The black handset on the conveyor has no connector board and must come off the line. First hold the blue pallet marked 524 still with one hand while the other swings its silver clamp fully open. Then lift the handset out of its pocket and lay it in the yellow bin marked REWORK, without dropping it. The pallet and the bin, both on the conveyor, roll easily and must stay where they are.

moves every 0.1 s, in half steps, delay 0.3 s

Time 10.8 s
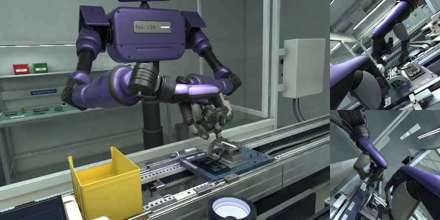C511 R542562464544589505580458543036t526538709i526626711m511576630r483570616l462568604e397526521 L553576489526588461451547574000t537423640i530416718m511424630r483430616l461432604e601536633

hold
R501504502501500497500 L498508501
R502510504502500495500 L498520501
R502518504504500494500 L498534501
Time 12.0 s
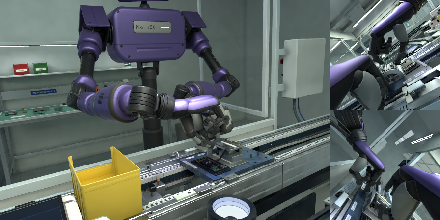C511 R546571465555583510574446541036t526538709i526626711m511576630r483570616l462568604e401532526 L552588488526588461450547573000t537423640i530416718m511424630r483430616l461432604e599539634

R501508502502502499500 L499520503
L501520502
R498500501498500501500 L502520504
Li501504499
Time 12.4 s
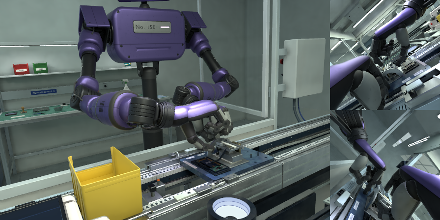C511 R547574466558580512571442539036t526538709i526626711m511576630r483570616l462568604e403534528 L552589488526588460450548573000t537423640i530414719m511424630r483430616l461432604e598540635

hold
Li501505498
Li501506498
R504504503
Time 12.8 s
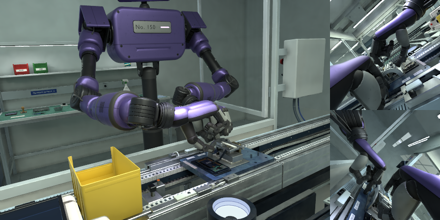C511 R547575466558580512571442540036t526538709i526626711m511576630r483570616l462568604e403534528 L552589488526588459451548572000t537423640i530413719m511424630r483430616l461432604e598540635

R511512508 Li500504499
R518516514 Li501507498
R520514515 Li501508497
R520508513
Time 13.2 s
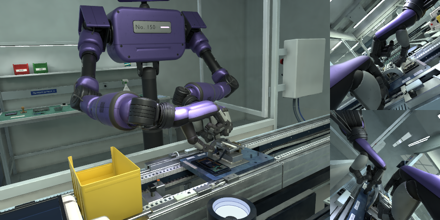C511 R547575466558580512571442540036t526538709i526626711m511576630r483570616l462568604e404534529 L552589488526587459451548572000t537423640i530413719m511424630r483430616l461432604e598540635

R516502510 Li501508497
R512494507 Li501509497
R506486504 Li501507498
R500484500 Li502510497
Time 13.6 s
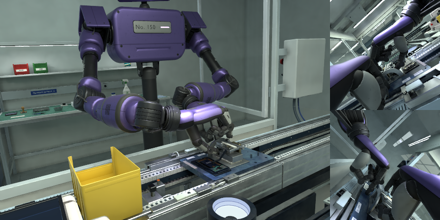C511 R552578469558580512572442540036t526538709i526626711m511576630r483570616l462568604e407535530 L552588488526587459451548572000t537423640i530414719m511424630r483430616l461432604e598540635

R496484497
R496484497499502498500
R498482501496504497500 Li501509497
R500476504490506498500t498505499e500494496
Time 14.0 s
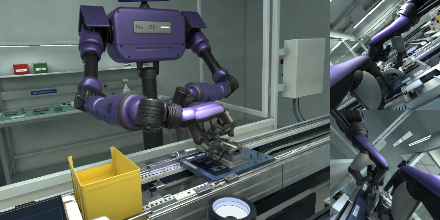C511 R553577470558581512572443539039t527536709i526626711m511576630r483570616l462568604e407535530 L552589488526587459451548572000t537423640i530415718m511424630r483430616l461432604e598540635

R501470506484508499500t498507498 Li501509497
R504464509480510501500t498509497 Li501509497
R507468514479510503500t497509497 Li501509497
R511476514480508505500t497506497
